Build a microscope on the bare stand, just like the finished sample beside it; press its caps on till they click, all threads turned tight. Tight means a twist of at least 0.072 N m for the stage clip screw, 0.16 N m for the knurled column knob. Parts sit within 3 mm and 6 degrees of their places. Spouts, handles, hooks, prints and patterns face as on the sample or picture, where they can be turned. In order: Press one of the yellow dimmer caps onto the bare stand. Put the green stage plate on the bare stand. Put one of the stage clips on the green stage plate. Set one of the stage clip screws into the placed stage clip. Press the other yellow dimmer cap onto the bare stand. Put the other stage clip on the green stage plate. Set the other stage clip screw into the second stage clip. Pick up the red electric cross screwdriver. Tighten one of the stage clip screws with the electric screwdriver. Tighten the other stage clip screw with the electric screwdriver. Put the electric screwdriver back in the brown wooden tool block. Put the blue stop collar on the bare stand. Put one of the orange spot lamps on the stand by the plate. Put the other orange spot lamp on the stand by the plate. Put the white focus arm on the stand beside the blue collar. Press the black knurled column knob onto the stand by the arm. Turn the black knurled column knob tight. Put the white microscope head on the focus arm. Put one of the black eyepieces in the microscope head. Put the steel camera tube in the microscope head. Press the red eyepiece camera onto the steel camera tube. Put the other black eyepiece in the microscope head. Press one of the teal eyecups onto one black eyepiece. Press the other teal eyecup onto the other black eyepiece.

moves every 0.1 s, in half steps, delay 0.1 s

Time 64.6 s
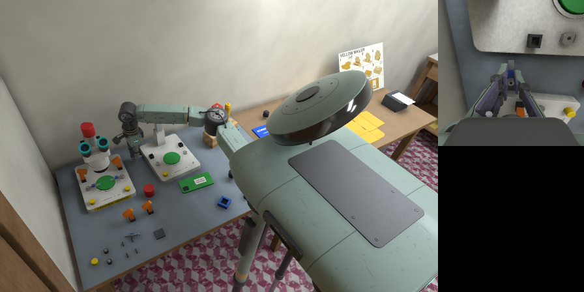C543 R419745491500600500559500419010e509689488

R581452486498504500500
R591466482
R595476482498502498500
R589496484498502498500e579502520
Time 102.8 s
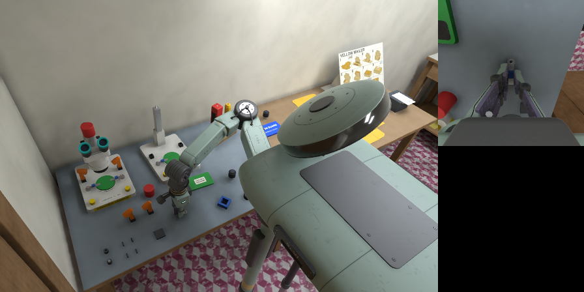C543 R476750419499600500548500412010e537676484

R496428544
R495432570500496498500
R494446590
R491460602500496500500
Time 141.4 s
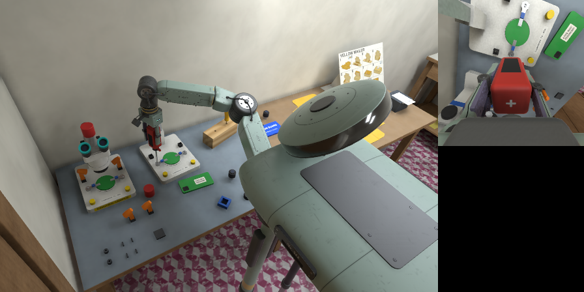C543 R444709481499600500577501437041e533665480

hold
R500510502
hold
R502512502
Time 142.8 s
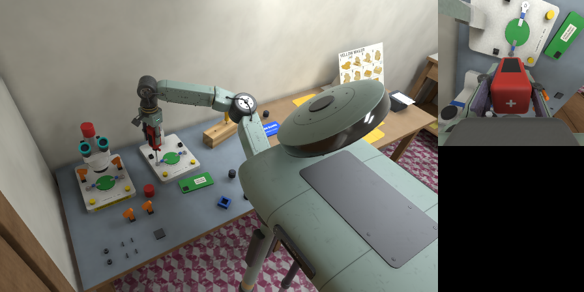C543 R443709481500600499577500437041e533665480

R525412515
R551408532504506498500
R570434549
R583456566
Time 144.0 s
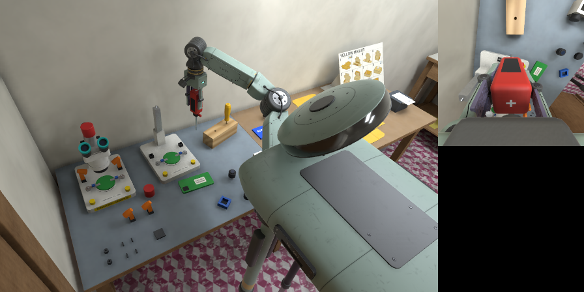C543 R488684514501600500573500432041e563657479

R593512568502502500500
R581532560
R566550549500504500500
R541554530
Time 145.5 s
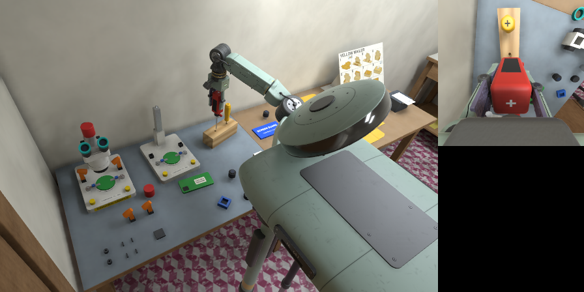C543 R510697531501600500572500430041e579665481

R496508502500498500500
R498508502
R498508502500498500500
R500510502
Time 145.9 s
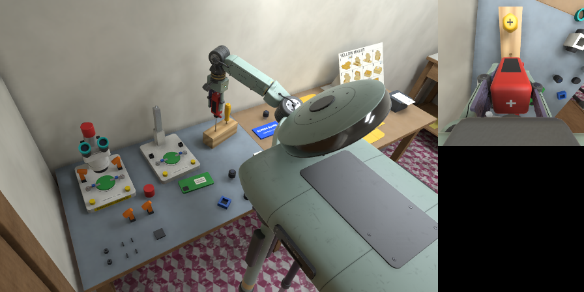C543 R509699531501600500573500431041e579666481

R500510500
R500510500
R500506500
R500502500
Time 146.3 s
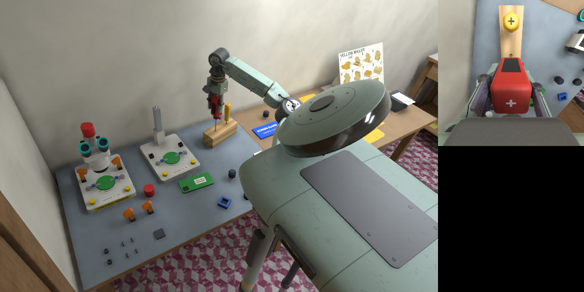C543 R509702531501600500573500432041e579667481

hold
hold
R500512500
R502526500
R502536500
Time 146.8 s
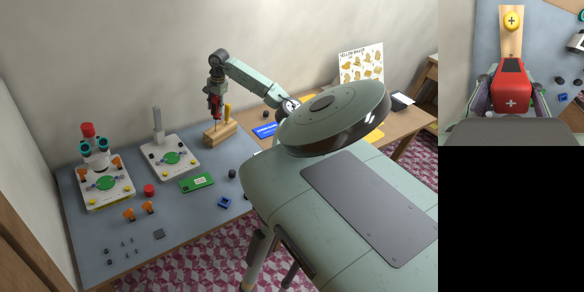C543 R509703531501600500573500432041e579668481

R500538500
R500538500
R500534500
R500528500
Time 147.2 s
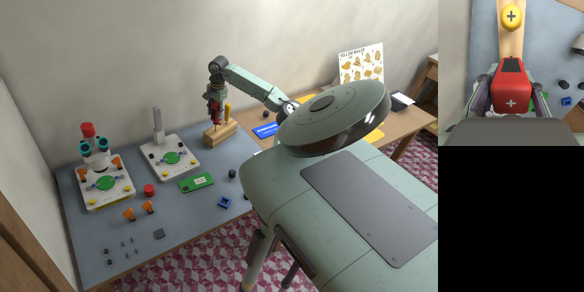C543 R509711532501600500573500432041e581672482

R500520498
R500510498
R500502500
hold
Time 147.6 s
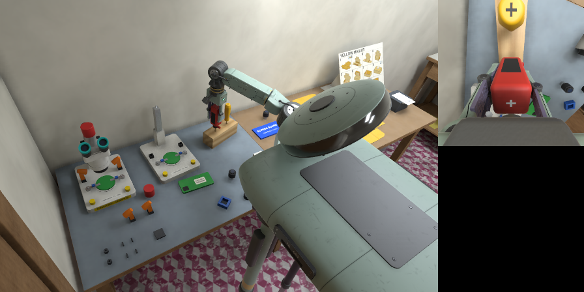C543 R509716531501600501573500432041e582674483

hold
R500502500500500500512
hold
R500502500
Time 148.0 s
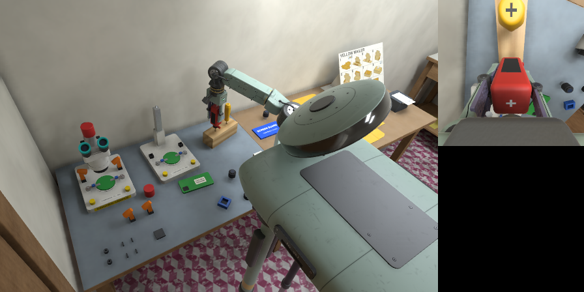C543 R509716531501600500573500432043e582674483

hold
hold
hold
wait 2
R500482500
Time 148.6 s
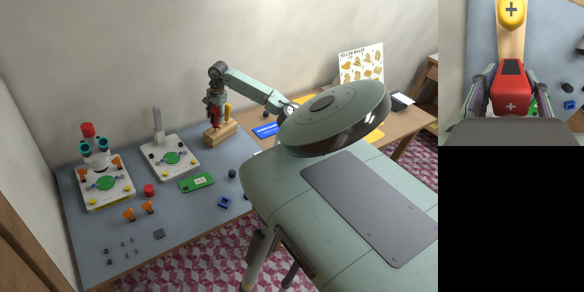C543 R509716531501600500573500432054e582674483

R500462500
R500444500
R500436498
R498432498
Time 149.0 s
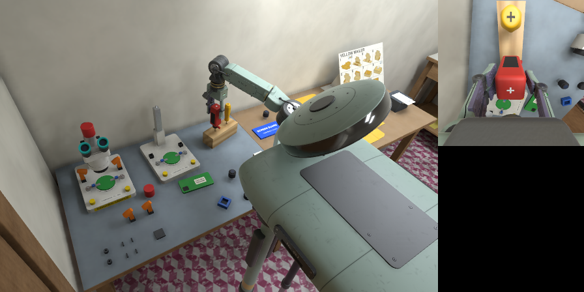C543 R509706531500600500573500432054e580669482

R498432498
R500430494502504500500
R501432484502510498509
R504448452506520492500
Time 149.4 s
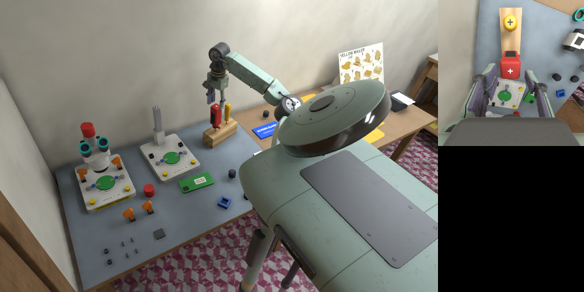C543 R509692530501600501571500429054e577662480

R506472420509530488500
R508500402509534488500
R508520400507534488500
R510536400507536486500
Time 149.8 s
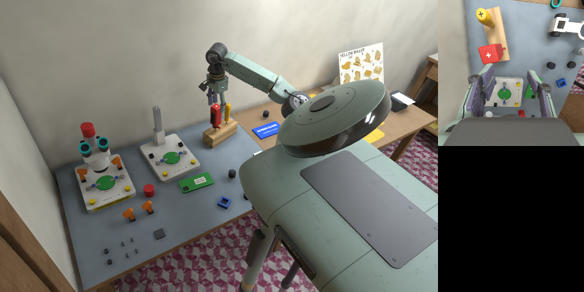C543 R510689514508599506556501417063e582657475

R508540402507536486500e521470475
R508544400505536486500e513474479
R510544402503536486500e504500498
R510548402501536486500e496508506
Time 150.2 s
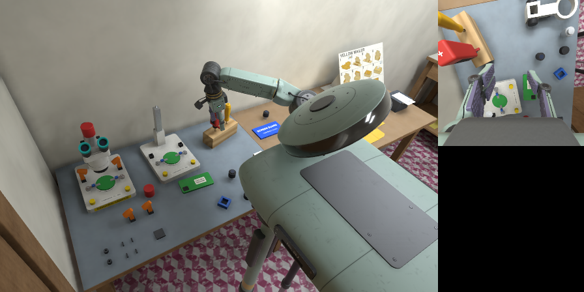C543 R513698491522597508530501405063e587652471

R508548404501536486500e490498504
R508550404501536484500e483508511
R508552404501536484500e477510515
R508554406499536484500e475518521
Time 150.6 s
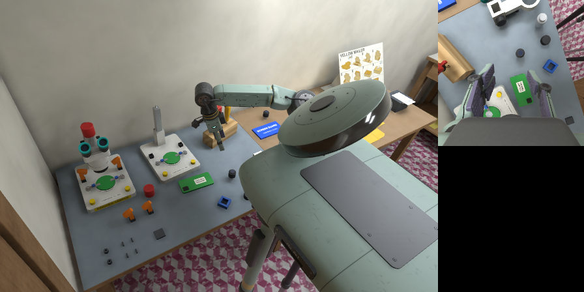C543 R515708472533594503505501400063e585653472

R508554408497536486500e471522523
R508558408497536486500e469522523
R508560410497536486500e467534527
R506564414495536486500e467534527
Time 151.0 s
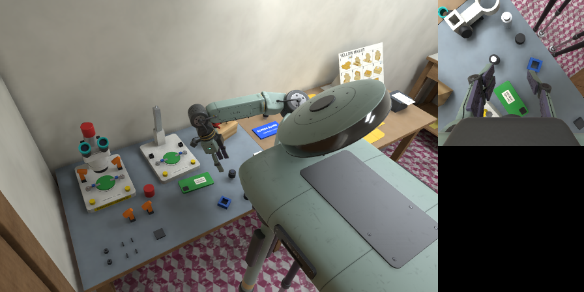C543 R516718455542591494483501401063e580655476

R506570420493536486500e465528522
R505574434493532488500e469528521
R504576446494526490500e477560531
R501564468496516496500e487564527
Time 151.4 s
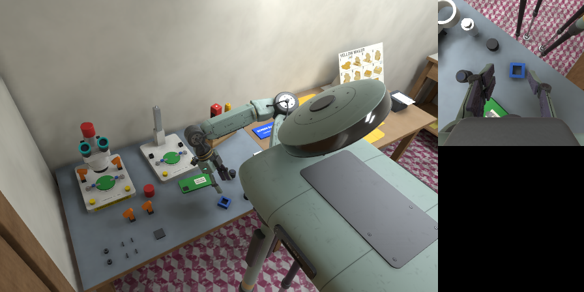C543 R518733440548586480461501408063e573661480

R501546486e493542516
R500524496
hold
hold
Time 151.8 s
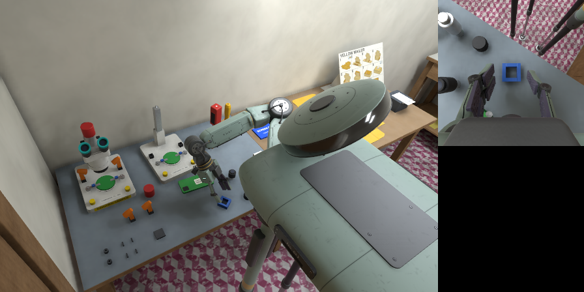C543 R518742437548585477456500410063e571671484

hold
hold
R498512500
R496526500500498500500
R496532500
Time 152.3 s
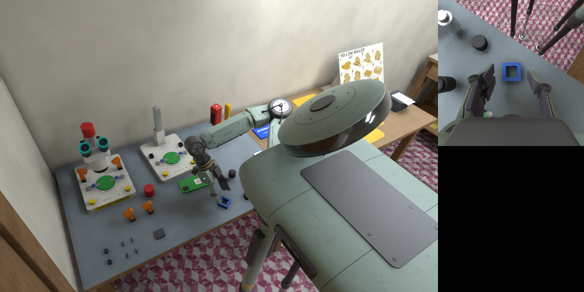C543 R517744437548585477457500410063e570672485

R498530500
R500526500
R500520498500500500460
R500512500500498500460
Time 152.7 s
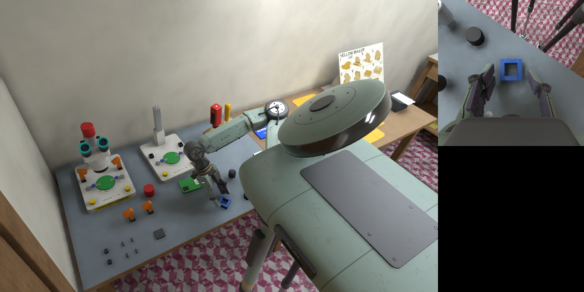C543 R517749437548585477457500410063e568674486

R500506500502498500460
R500502500502500500460
R500500500500500500460
R500500500500500500490
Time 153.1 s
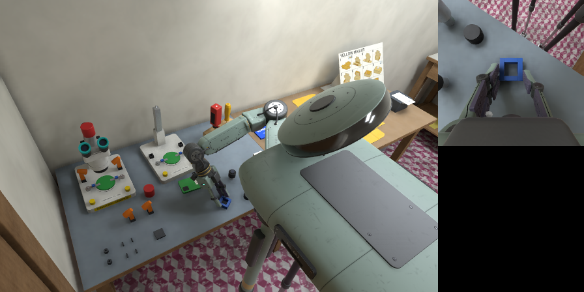C543 R517750437548585478458501409044e567675486

R500500500500500500490
R500500500500500500490
hold
hold
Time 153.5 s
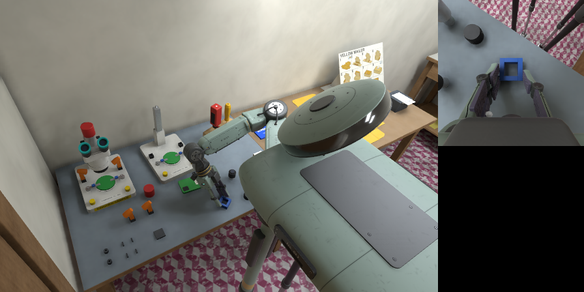C543 R517750437548585478458500409044e567675486

hold
R498480502
R498462504500496500500
R496454510500482500500
R491458514500470500500
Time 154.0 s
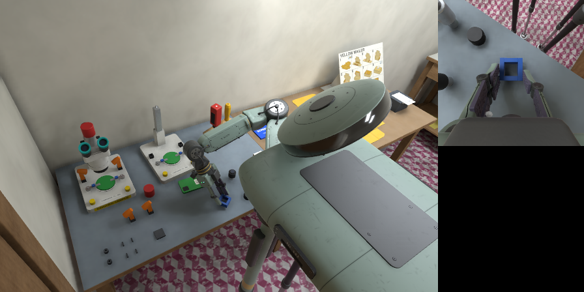C543 R517745437548585479460500408044e568672485

R485460521500462500500
R485464527500460498500
R483466531500458498500
R478466533500458500500
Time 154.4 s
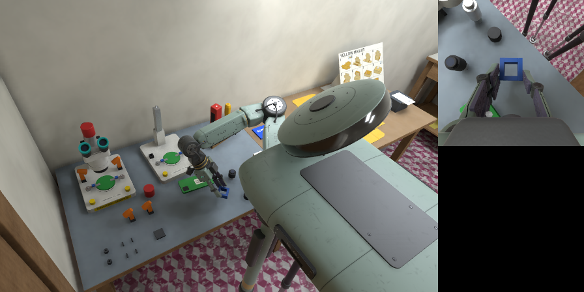C543 R514738441552585491482500402044e563669485

R476468533500458500500
R476468535500460500500e476478491
R476470535500460498500e481462485
R474468537500458500500e483466487
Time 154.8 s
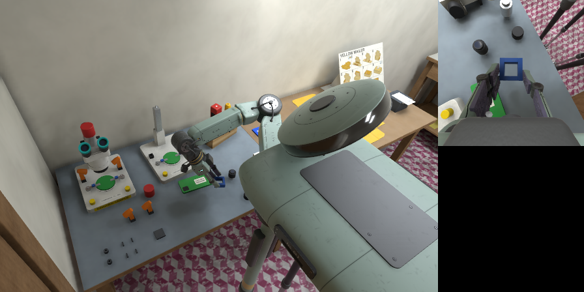C543 R509731449552585508515500401044e557664483

R472470535500460500500
R472470537500460500500
R472470537502460500500
R470468539502458500500
